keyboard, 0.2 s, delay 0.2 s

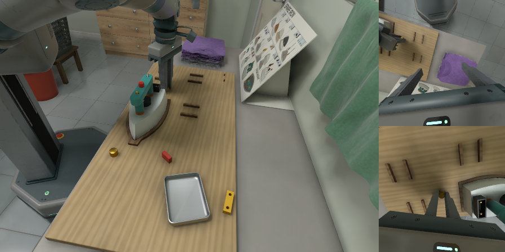R -58 413 649, 0 100 0, -47 0 -88, 20. L 17 185 908, 0 100 0, -28 0 96, 128. Base. Camera 448, 4 68 73, 100 -6 0

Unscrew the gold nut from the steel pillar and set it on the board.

R> z13
